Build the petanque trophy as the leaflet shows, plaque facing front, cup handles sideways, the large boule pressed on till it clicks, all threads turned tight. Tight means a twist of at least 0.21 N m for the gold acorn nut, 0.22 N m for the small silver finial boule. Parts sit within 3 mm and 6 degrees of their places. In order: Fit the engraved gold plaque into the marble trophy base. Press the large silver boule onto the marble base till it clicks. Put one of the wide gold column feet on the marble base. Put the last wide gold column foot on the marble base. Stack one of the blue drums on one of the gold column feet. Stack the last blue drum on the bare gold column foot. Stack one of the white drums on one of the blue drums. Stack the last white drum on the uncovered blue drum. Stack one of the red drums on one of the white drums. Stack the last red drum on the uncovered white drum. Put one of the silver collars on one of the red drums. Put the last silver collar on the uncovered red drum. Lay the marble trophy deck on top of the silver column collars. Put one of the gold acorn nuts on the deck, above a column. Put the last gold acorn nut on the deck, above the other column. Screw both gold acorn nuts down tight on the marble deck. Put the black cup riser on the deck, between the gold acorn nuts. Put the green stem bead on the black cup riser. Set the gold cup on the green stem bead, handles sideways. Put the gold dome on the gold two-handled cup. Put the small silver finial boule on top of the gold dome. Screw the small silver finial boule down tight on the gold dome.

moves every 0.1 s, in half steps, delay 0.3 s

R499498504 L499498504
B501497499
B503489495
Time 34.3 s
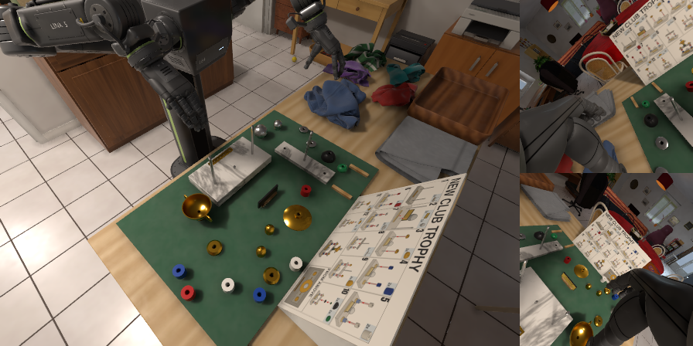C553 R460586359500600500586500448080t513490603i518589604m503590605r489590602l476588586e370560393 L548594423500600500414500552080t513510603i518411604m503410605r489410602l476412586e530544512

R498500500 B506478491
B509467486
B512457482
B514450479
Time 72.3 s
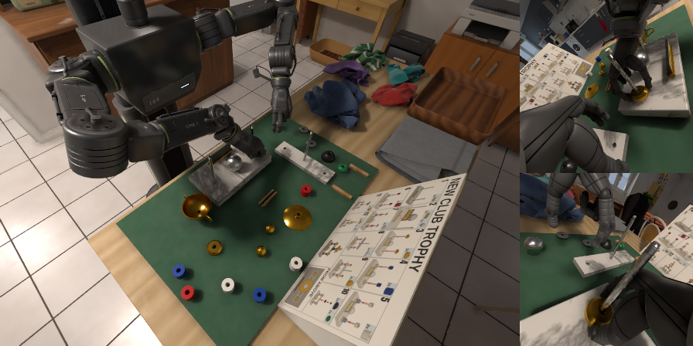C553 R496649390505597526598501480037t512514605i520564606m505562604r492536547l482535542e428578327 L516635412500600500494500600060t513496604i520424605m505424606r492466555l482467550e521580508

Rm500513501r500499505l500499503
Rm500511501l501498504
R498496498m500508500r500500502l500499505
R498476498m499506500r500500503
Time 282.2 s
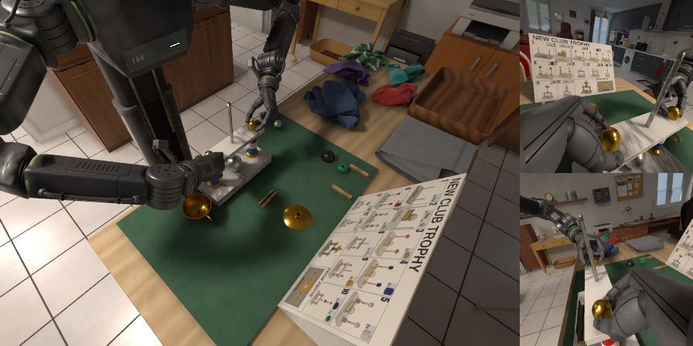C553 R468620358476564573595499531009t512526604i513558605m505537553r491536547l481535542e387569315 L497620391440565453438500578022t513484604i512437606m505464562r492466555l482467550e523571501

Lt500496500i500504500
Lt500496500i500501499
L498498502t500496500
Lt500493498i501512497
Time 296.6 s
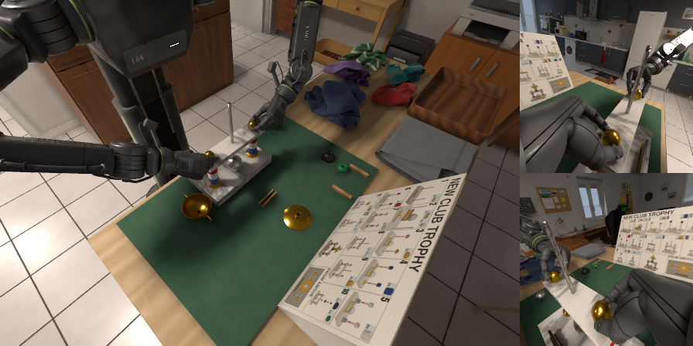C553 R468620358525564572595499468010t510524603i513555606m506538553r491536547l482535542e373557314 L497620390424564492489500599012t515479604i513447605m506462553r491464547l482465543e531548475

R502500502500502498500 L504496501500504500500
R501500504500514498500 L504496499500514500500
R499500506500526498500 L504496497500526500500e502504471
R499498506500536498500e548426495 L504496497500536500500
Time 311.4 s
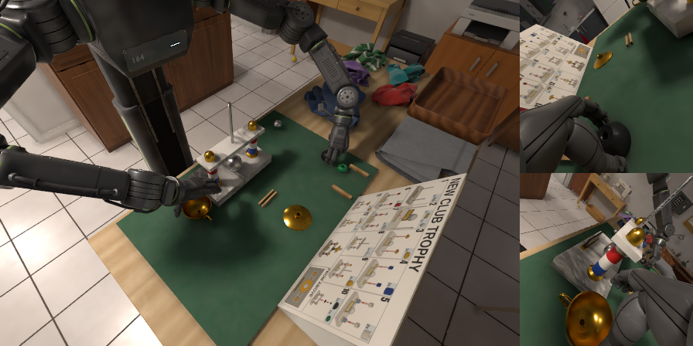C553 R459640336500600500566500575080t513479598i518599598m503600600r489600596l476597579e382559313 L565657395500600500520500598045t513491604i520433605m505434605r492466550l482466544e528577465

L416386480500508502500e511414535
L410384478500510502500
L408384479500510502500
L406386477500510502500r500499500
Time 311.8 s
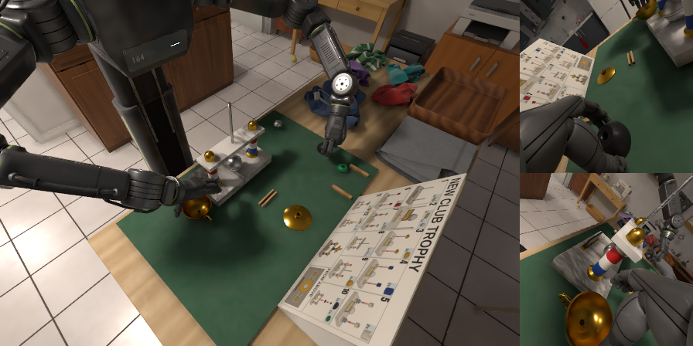C553 R459640336500600500566500575080t513479598i518599598m503600600r489600596l476597579e382559313 L557643393501600500523500597045t513491604i520433605m505434605r492466548l482465543e531568472

L404388477500510502500
L402390478500510502500e497434505
L400390478500510502500e495434497
L398392476500510502500
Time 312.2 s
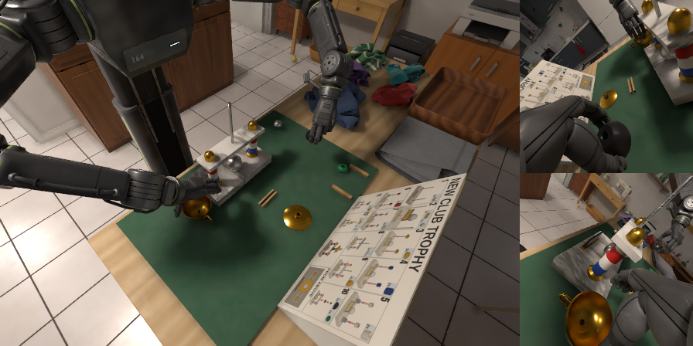C553 R459640336500600500566500575080t513479598i518599598m503600600r489600596l476597579e382559313 L543626389501600500528500596045t513491604i520433605m505434605r492465547l482465543e531555477

L396394476500510502500
L391398475500510500500
L389400475500508500500e488436475
L387404476500508500500e487438467
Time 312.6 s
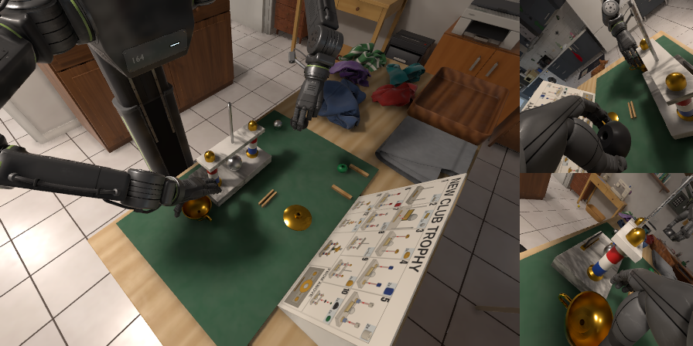C553 R459640336500600500566500575080t513479598i518599598m503600600r489600596l476597579e382559313 L528609385500600499533500594045t513491604i520433605m505434605r492465547l482465543e531545478

L385410474500510502500e484436462
L381416475500510502500
L377426475500510502500
L375440475500510502500
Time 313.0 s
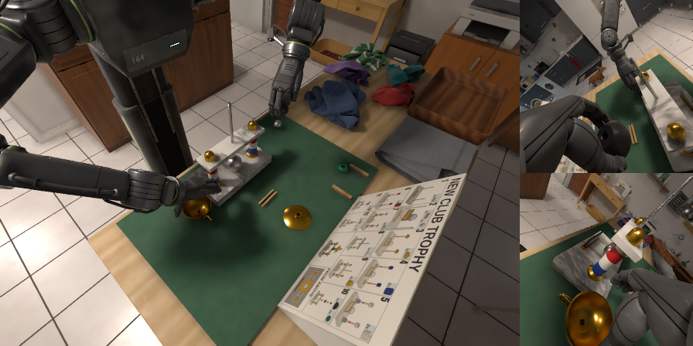C553 R459640336500600500566500575080t513479598i518599598m503600600r489600596l476597579e382559313 L512594381501600499537500593045t513491604i520433605m505434605r492465547l482465543e529535475

L382460478500508500500
L405488483500508500500e480462444
L432512490
L461518495
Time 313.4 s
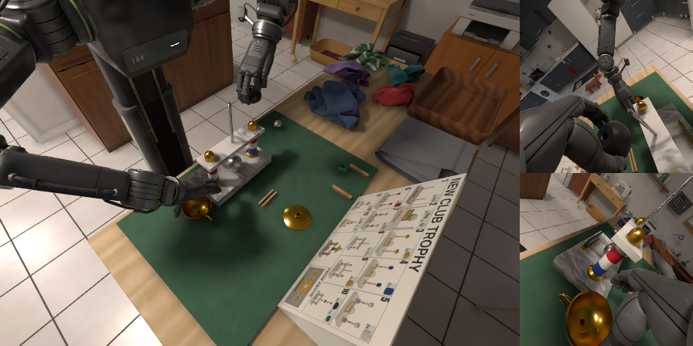C553 R459640336500600500566500575080t513479598i518599598m503600600r489600596l476597579e382559313 L493583376500600500542500591045t513491604i520433605m505434605r492465547l482465543e526526468

hold
hold
hold
hold
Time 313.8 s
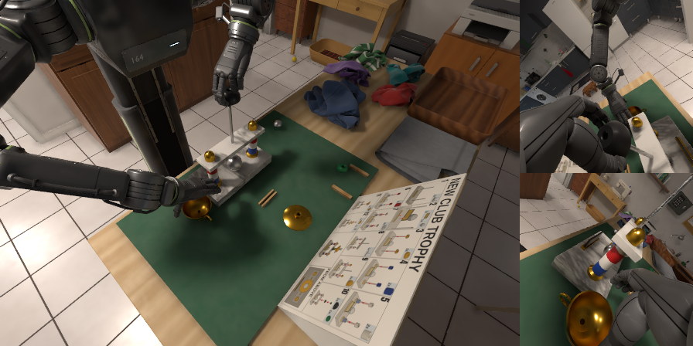C553 R459640336500600500566500575080t513479598i518599598m503600600r489600596l476597579e382559313 L482583374501600500544500590045t513491604i520433605m505434605r492465547l482465543e524520461

L498500502
hold
L501504504500500502500
L501506504502500502500
L501510504
L501510504
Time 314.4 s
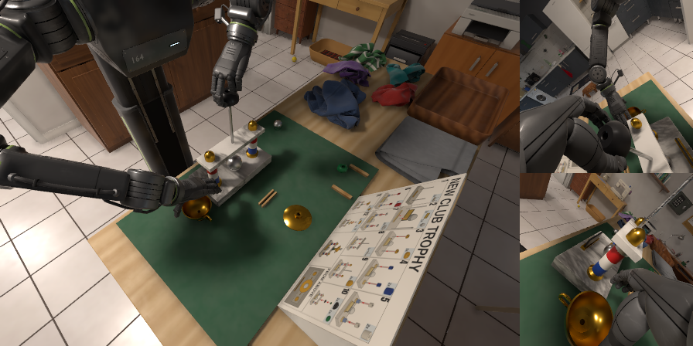C553 R459640336500600500566500575080t513479598i518599598m503600600r489600596l476597579e382559313 L482584374500600500544500590045t513491604i520433605m505434605r492465547l482465543e523520460

L501512504
L498512502
L498512502
L498512502
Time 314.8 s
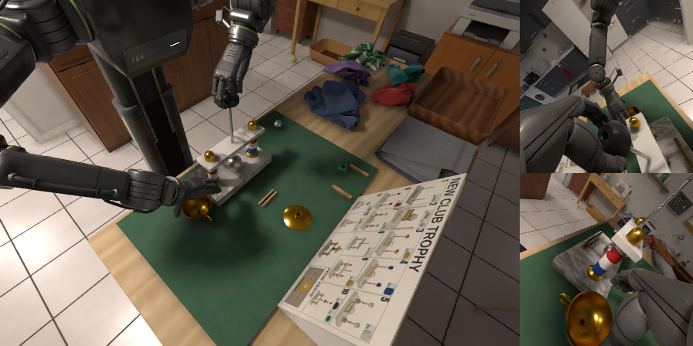C553 R459640336500600500566500575080t513479598i518599598m503600600r489600596l476597579e382559313 L482585374500600501544500590045t513491604i520433605m505434605r492465547l482465543e524521460

hold
hold
hold
hold
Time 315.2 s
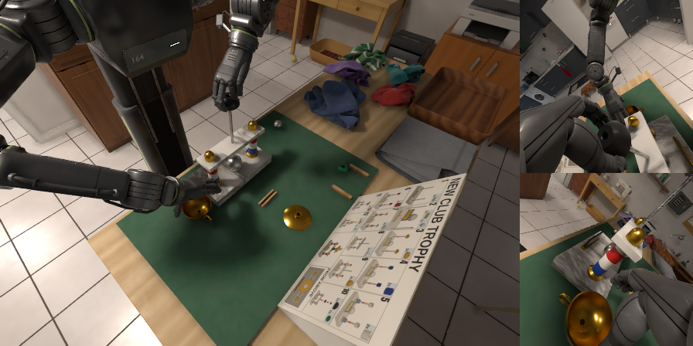C553 R459640336500600500566500575080t513479598i518599598m503600600r489600596l476597579e382559313 L482587374500600501544499590045t513491604i520433605m505434605r492465547l482465543e524522459

L500512502503500506500
L500526502506500513500
L502540502511500523500
L502548502514500530500
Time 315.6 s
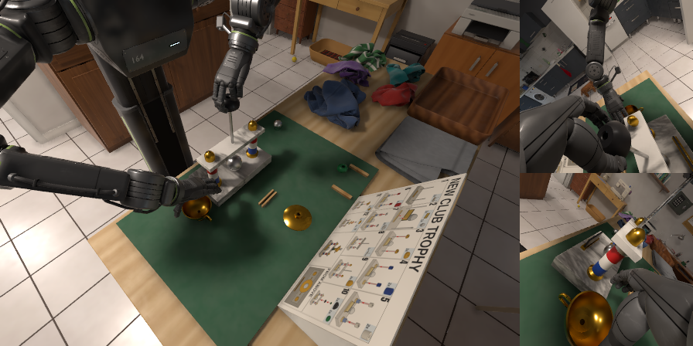C553 R459640336500600500566500575080t513479598i518599598m503600600r489600596l476597579e382559313 L482588374500600501544500590045t513491604i520433605m505434605r492465547l482465543e524522459

L504554501515500534500
L502560502515500532500e518576485
L500572502510500525500e514568486
L500586502506500513500
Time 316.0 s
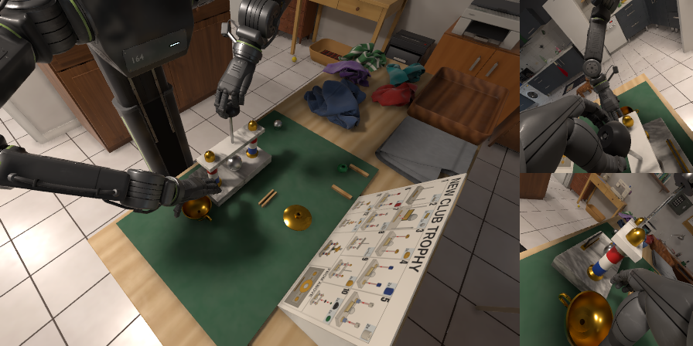C553 R459640336500600500566500575080t513479598i518599598m503600600r489600596l476597579e382559313 L482593374490599506545499590045t512491604i520433605m505434605r492465547l482465543e527529458

L498594502
L499596504
L499584504
L499566504
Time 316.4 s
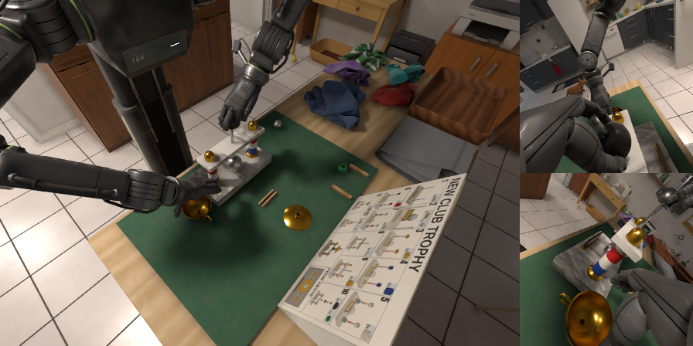C553 R459640336500600500566500575080t513479598i518599598m503600600r489600596l476597579e382559313 L482603374476596512545500589045t512491604i520433605m505434605r492465547l482465543e529540456

L496542503
hold
hold
hold
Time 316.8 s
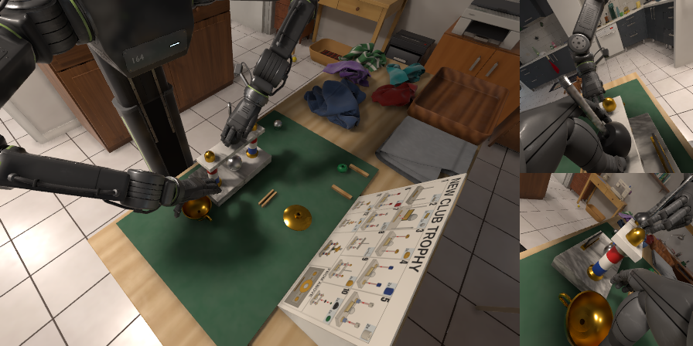C553 R459640336500600500566500575080t513479598i518599598m503600600r489600596l476597579e382559313 L482617374475596512545500589045t512491604i520434605m505434605r492465547l482465543e530547453

hold
Lt502488499i499506499m500506499
L499500504t501496500i500502500m500502500
Lt500501500i500499500m500499500
Lt500501500i500498500m500499500
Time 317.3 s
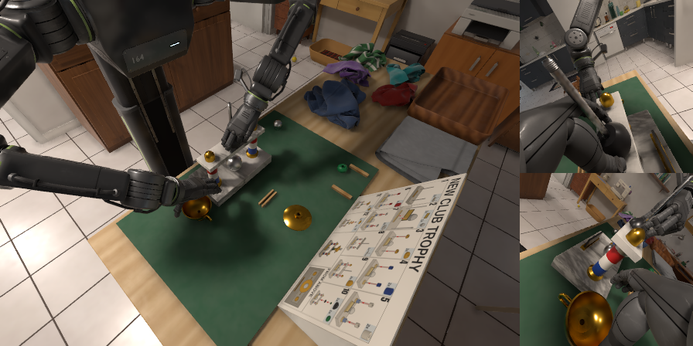C553 R459640336500600500566500575080t513479598i518599598m503600600r489600596l476597579e382559313 L482620374475596512545500590045t512491604i520434605m505434605r492465547l482465543e530549453

Lt500501500i500498500m500498500
Lt500502500i500498500m500497500
Lt501505500i500494500m500493500r500500501l500501501
Lt501507500i500491500m500489501r500500503
Lt501504500i500493500m501489501r500501503l500502504
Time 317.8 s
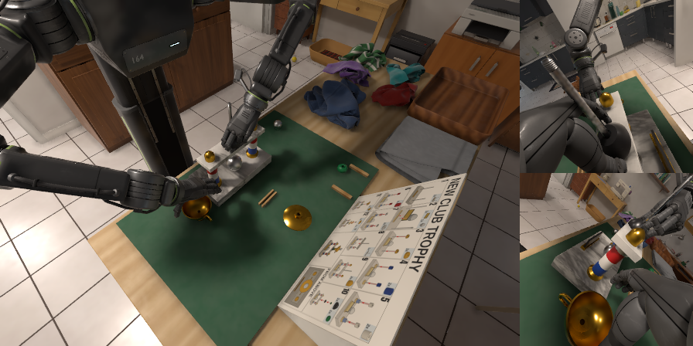C553 R459640336500600500566500575080t513479598i518599598m503600600r489600596l476597579e382559313 L482620374475596512545500589049t511493604i520432605m505432605r492465547l482465543e530549453

Lm501491500r500501506l500501503
L498496502m501493500l501501505
L498478502m500496500e498482498
L500456502m500501500r500500502
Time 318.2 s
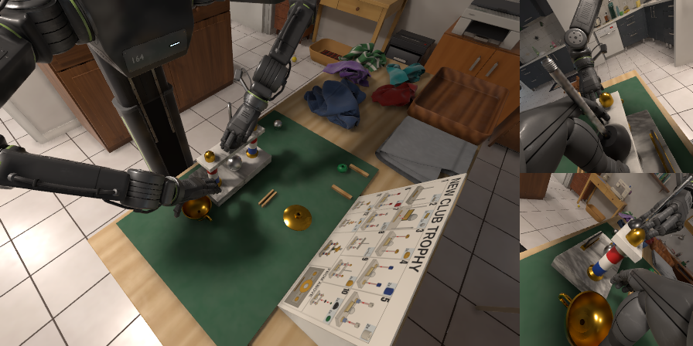C553 R459640336500600500566500575080t513479598i518599598m503600600r489600596l476597579e382559313 L482620374475596512545500589063t512499604i520423605m505423605r492465550l482466544e530549453

L510450499500496500500m499504500l500500501
L526456496500488500500m500505500
L554470494502478498500m500503500
L582482492501468496500
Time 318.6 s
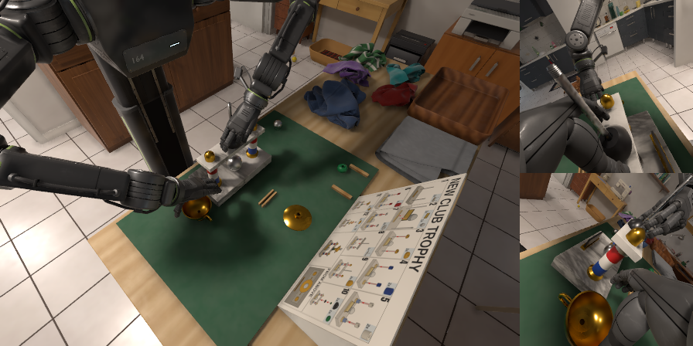C553 R459640336500600500566500575080t513479598i518599598m503600600r489600596l476597579e382559313 L482617374475596512545500589067t513499604i520423605m506417605r492466555l482467549e530547453

L606496491501460496500
L620508493501454496500e505496532
L629520498501452494500e504498526
L630530502501450494500e503500522
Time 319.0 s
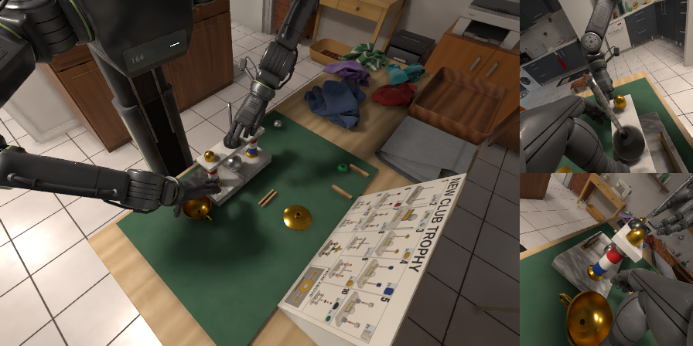C553 R459640336500600500566500575080t513479598i518599598m503600600r489600596l476597579e382559313 L489612373475596510536499593064t513499604i520423605m506422605r492466555l482467550e530543456

L628540506501450492500e502504514
L627548510501450492500e503512518
L627554514501450492500e504528516
L626562518501448492500e506544513
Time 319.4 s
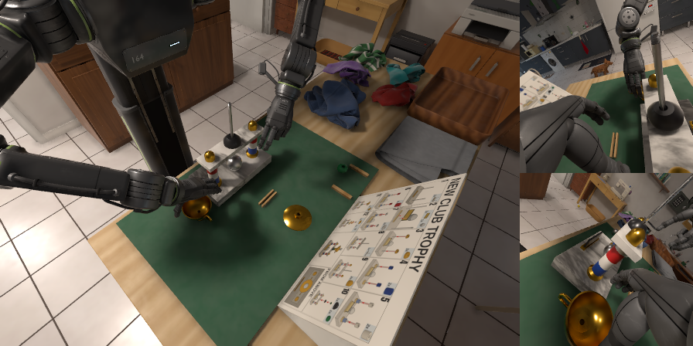C553 R459640336500600500566500575080t513479598i518599598m503600600r489600596l476597579e382559313 L508614372475597505512498599064t513499604i520423605m506422605r492466556l482467550e531543461

L622568523501448492500e505546509
L619570524501448492500e503548510
L615570526501450492500
Re500502500 L613572524501450492500e501550494
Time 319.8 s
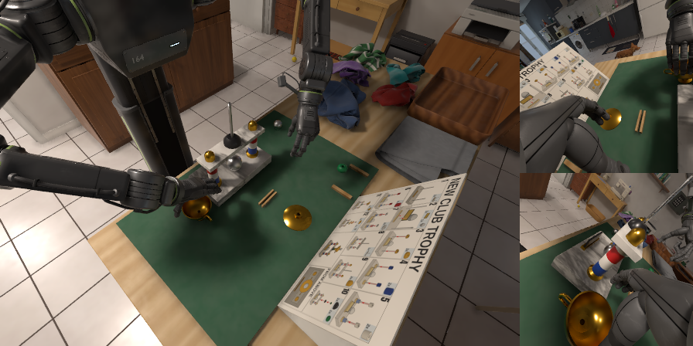C553 R459640336500600500566500575080t513479598i518599598m503600600r489600596l476597579e382559313 L528622373478597500485497599064t513499604i520423605m506422605r492466556l482467550e531546464

L613572524501450492500e498552488
L612570522499448492500
L612568520501448492500
L608564519501450492500
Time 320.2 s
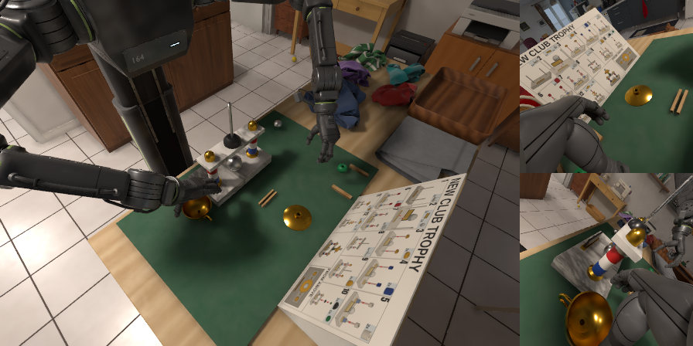C553 R459640336500600500566500575080t513479598i518599598m503600600r489600596l476597579e382559313 L546633377481598495459497591064t513499604i520423605m506422605r492466556l482467550e532554465

L595554517501458494500
L576542511499468494500
L549526507499478496500
hold
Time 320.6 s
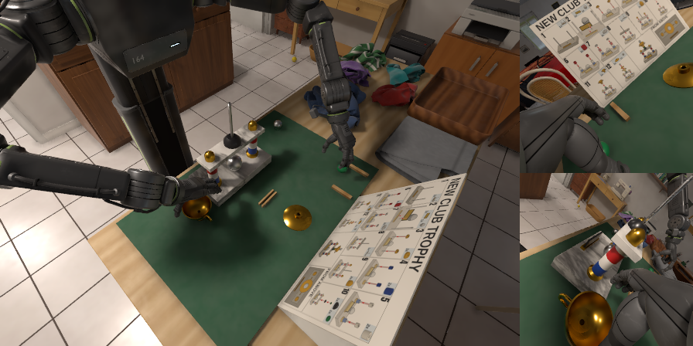C553 R459640336500600500566500575080t513479598i518599598m503600600r489600596l476597579e382559313 L564644380486599491436498577064t513499604i520423605m506422605r492466556l482467550e531561462

hold
hold
L498500502
hold
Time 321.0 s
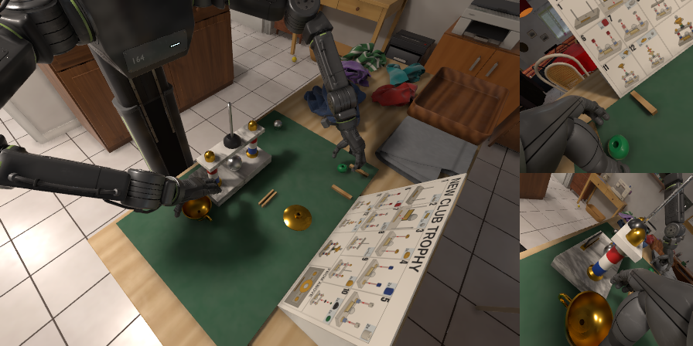C553 R459640336500600500566500575080t513479598i518599598m503600600r489600596l476597579e382559313 L574649381490599489426499567064t513499604i520423605m506422605r492466556l482467550e530566458

Lt500497500i500502500m500503500
L498504502t500495500i500504500m500505500
L496510503t500495500i500504500m500505500
L496518503500500498500t500495500i500504500m500505500
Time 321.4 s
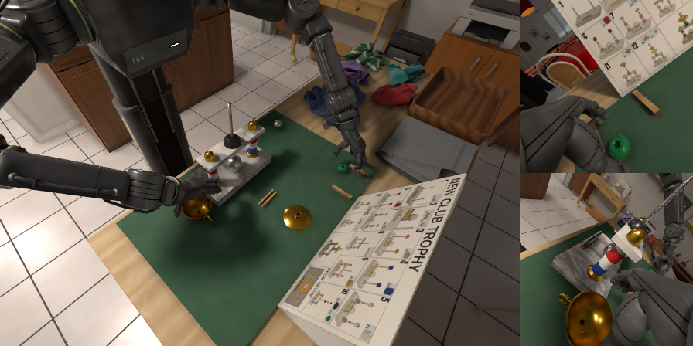C553 R459640336500600500566500575080t513479598i518599598m503600600r489600596l476597579e382559313 L574650381490599489425500566064t513499604i520423605m506422605r492466556l482467550e530566457

L499522504t500495500i500505500m500505500
L499528504t500495500i500505500m500505500
L496532503t500495500i500505500m500505500
L496528503t500496500i500505500m500505500
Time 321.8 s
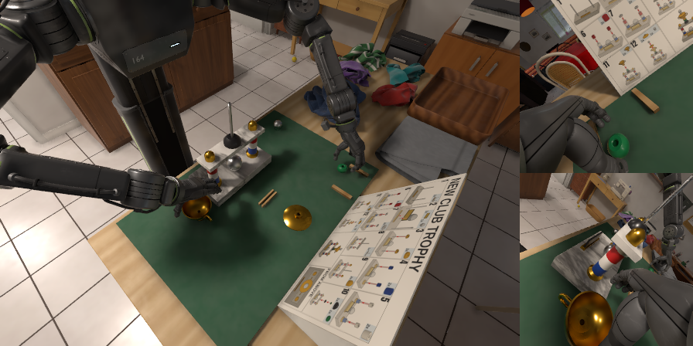C553 R459640336500600500566500575080t513479598i518599598m503600600r489600596l476597579e382559313 L574651381490599489425500566053t513493604i520428605m506428605r492466556l482467550e530567457

L496520503t500496500i500505500m500505500
L498510502t500496500i500505500m500505500
Lt500496500i500505500m500505500
Lt500496500i500505500m500505500
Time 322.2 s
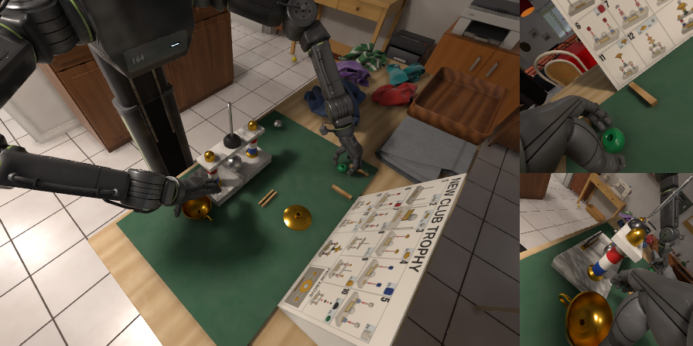C553 R459640336500600500566500575080t513479598i518599598m503600600r489600596l476597579e382559313 L574656382491599490425500566041t513488604i520434605m505435605r492466556l482467550e529571456

Lt500496500i500505500m500505500
Lt500496500i500506500m500505500
Lt499500500i500501500m500501500
Lt500494499i500502499m500502499r500500499
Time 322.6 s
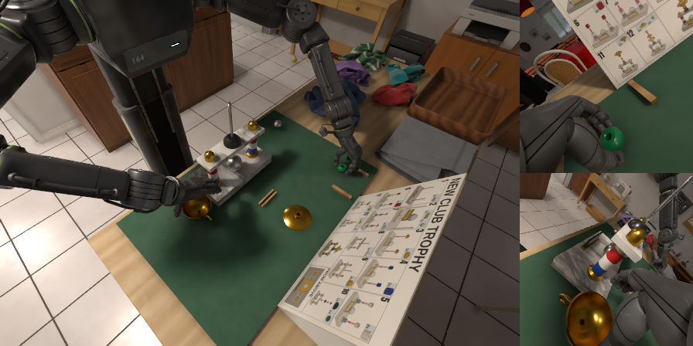C553 R459640336500600500566500575080t513479598i518599598m503600600r489600596l476597579e382559313 L575657382491599489425500566030t513483604i520440606m505441605r492466556l482467550e529572455

Lt501488497i499504498m500504498r500500497l500499498
Lt501485497i499506498m500506498l501500498
Ll501500498
Li499507499m499507498r500500498l501500498
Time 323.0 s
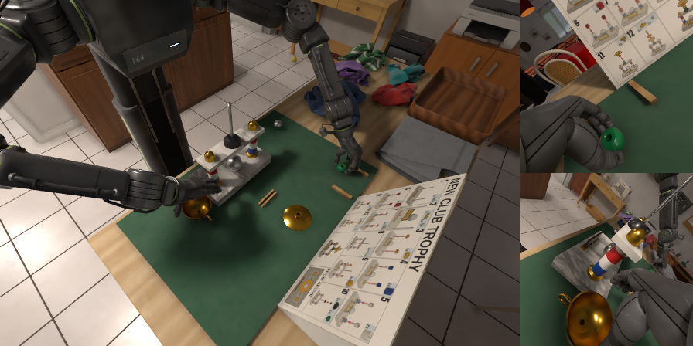C553 R459640336500600500566500575080t513479598i518599598m503600600r489600596l476597579e382559313 L575657382491599489425500566028t512483605i520442605m506442605r492466555l482467550e529572455

Lr500500498
L496498503t501487497r500500498l500500498
L494498503
Lr500500498l500500498
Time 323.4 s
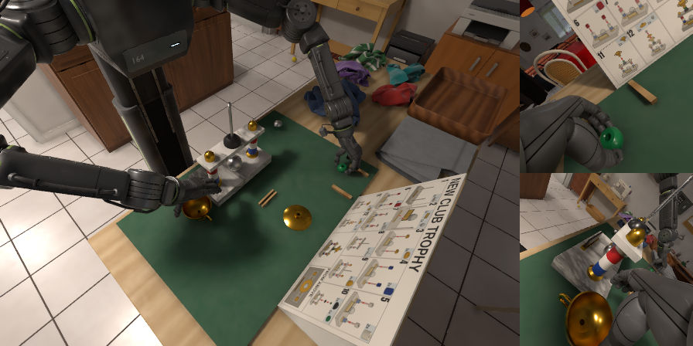C553 R459640336500600500566500575080t513479598i518599598m503600600r489600596l476597579e382559313 L575657382491599489425500566026t513481604i520442605m505442605r492466552l483467547e529572455

hold
hold
Lr499499498l500499499
hold
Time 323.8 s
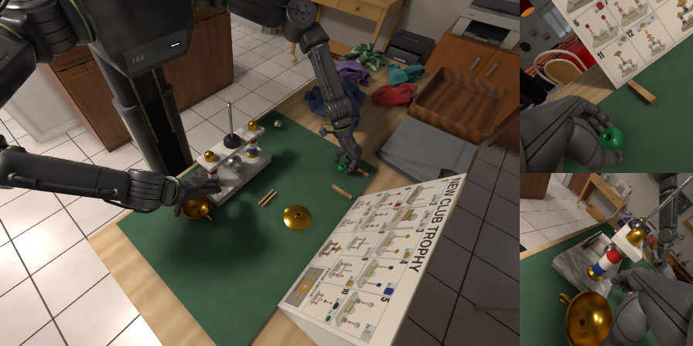C553 R459640336500600500566500575080t513479598i518599598m503600600r489600596l476597579e382559313 L574657382491599489425500566026t513481604i520442605m505443605r492466550l482467545e529572455

hold
L488476502500504500500e505480505
L478454501500506500500e510464517
L457426498500510500500e516442528
L437410495500516500500
L420396493500520500500
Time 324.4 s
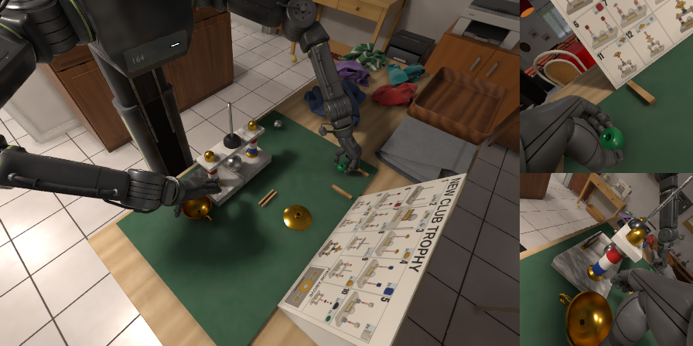C553 R459640336500600500566500575080t513479598i518599598m503600600r489600596l476597579e382559313 L574656382491599490426500567026t513481604i520442605m505443605r491465548l482466543e529571455

L410390493500522500500
L402388492500522500500
L398388492500522502500e502434540
L396390493502524502500
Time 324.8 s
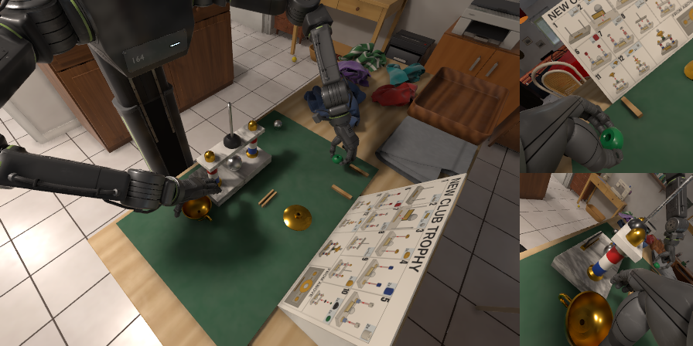C553 R459640336500600500566500575080t513479598i518599598m503600600r489600596l476597579e382559313 L565643380491599490431501572026t513481604i520442605m505443605r491465548l482466543e531562462

L394392493502524502500
L392396493502524502500
L390396491500524502500
L388398492500524502500e493448507
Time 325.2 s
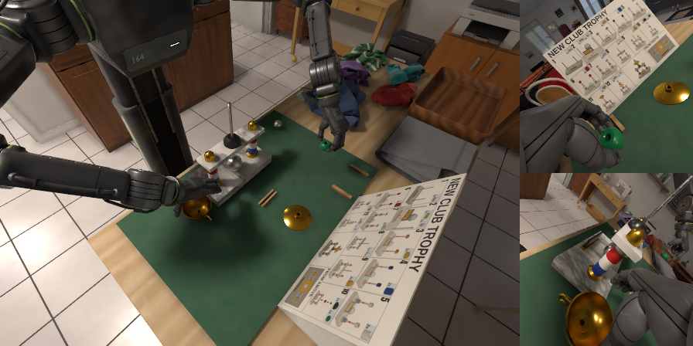C553 R459640336500600500566500575080t513479598i518599598m503600600r489600596l476597579e382559313 L550626379490599491440501580026t513481604i520443605m505443605r491465548l482466543e532552469

L386400492500524502500t500487497r500499499l500499499e490444501
L384404492500522502500
L382408493500522502500
L378412495502522502500
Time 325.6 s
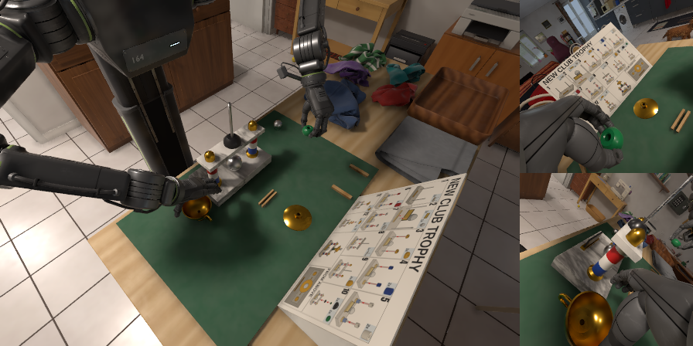C553 R459640336500600500566500575080t513479598i518599598m503600600r489600596l476597579e382559313 L534610377489599493450501587026t513481604i520443605m505443605r491465548l482466543e531544473

L376416495502524502500
L372422496502520500500
L368430497500516500500e484450460
L366440497e481446450
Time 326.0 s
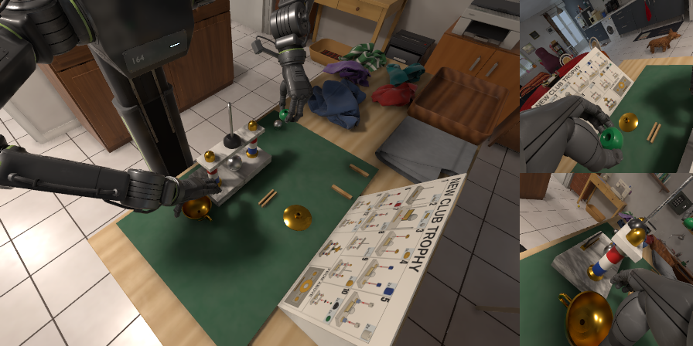C553 R459640336500600500566500575080t513479598i518599598m503600600r489600596l476597579e382559313 L516596376488599494460500592026t513481604i520443605m505443605r491464547l482465542e529536472

L368454499500506502500e478448443
L385474500
L409492501
L442500502
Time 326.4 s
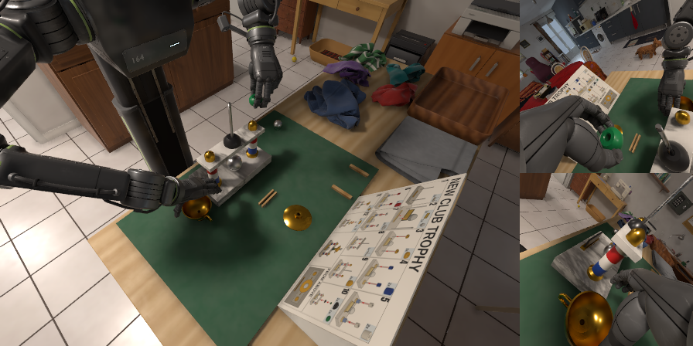C553 R459640336500600500566500575080t513479598i518599598m503600600r489600596l476597579e382559313 L496585375488599495467501595026t513481604i520443605m505443605r491464547l482465542e527528467

hold
hold
hold
hold
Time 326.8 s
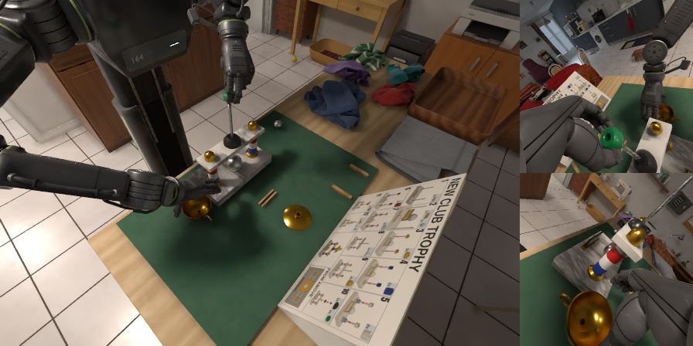C553 R459640336500600500566500575080t513479598i518599598m503600600r489600596l476597579e382559313 L483583374487599496468500595026t513481604i520443605m505443605r491464547l482465542e524523459

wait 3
L500502502
hold
hold
L501500504
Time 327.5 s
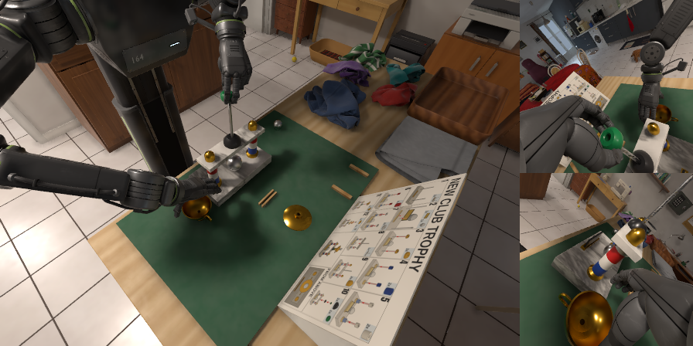C553 R459640336500600500566500575080t513479598i518599598m503600600r489600596l476597579e382559313 L482583374487599496468500595026t513481604i520443605m505443605r491464547l482465542e524523458

L501498504
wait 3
L500502502502500498500
L502506500501500496500
L502510500
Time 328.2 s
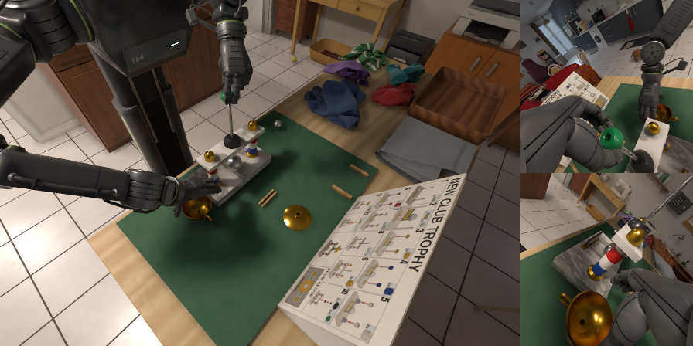C553 R459640336500600500566500575080t513479598i518599598m503600600r489600596l476597579e382559313 L482584375487599496468500595026t513481604i520443605m505443605r491464547l482465542e524523459

L502512500
L500514502
L498514502
hold
